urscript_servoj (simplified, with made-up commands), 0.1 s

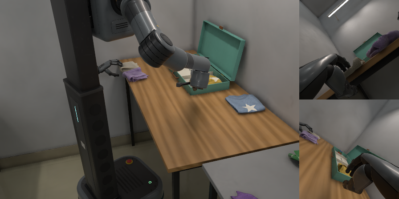R joints -33 65 -8 117 139 -24 -100, 359 -260 109, 35 36 -87, 59 63 50, 21, tips 17 28 123, 25 66 124, 6 65 125, -14 68 121. L joints -16 41 -43 47 29 83 12, 301 411 -8, 79 -32 -52, -49 19 -85, 52, tips 17 -14 124, 27 -83 125, 6 -83 125, -16 -82 121. Torso joints 785. Base. Camera -523 -1154 725, 49 72 -48, 81 -58 -5
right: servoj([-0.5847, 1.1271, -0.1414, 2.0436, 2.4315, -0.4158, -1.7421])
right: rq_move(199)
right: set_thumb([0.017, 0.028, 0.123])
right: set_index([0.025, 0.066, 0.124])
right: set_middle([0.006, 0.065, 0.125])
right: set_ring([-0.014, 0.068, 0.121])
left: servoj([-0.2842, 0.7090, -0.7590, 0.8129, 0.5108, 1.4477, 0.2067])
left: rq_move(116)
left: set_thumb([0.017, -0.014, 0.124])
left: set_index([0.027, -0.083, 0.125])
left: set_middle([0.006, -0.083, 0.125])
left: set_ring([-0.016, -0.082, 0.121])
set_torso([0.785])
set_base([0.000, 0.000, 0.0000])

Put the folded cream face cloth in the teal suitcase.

right: servoj([-0.5832, 1.1293, -0.1429, 2.0449, 2.4313, -0.4134, -1.7399])
right: rq_move(198)
right: set_index([0.026, 0.066, 0.125])
right: set_middle([0.006, 0.066, 0.125])
right: set_ring([-0.015, 0.068, 0.121])
left: servoj([-0.2950, 0.7203, -0.7513, 0.8427, 0.5088, 1.4243, 0.2039])
left: rq_move(137)
left: set_thumb([0.017, -0.018, 0.124])
left: set_index([0.027, -0.078, 0.125])
left: set_middle([0.006, -0.078, 0.125])
left: set_ring([-0.016, -0.077, 0.121])
set_base([0.000, 0.000, -0.0002])
